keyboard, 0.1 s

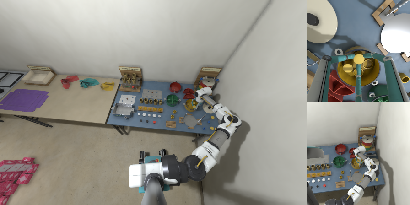R 469 1055 572, -3 100 0, -98 -3 -19, 29, tips 0 -21 197, 19 11 199, -17 10 198. Base. Head -4 59. Camera 1103, 0 86 51, 100 1 0

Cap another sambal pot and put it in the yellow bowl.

> f1 z2
